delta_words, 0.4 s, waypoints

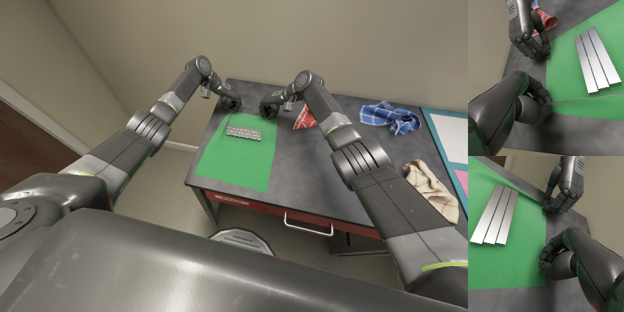R 140 555 529, 0 100 0, -83 0 55, 2, tips 15 41 123, 21 56 124, 4 58 125, -13 57 122, -28 59 109. L -16 556 567, 1 100 0, -99 1 -11, 0, tips 16 -43 121, 20 -56 124, 4 -58 123, -13 -57 122, -28 -59 110. Base. Head 14 58. Camera 1409, 0 86 52, 100 0 0

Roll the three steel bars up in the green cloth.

R left 2 down 1 away 2 tipaway 0 close 2t500502501i500495501m500493501r500491500l501492500 L right 4t504473486i499517493m501507498r500503500l501503500 B500500500
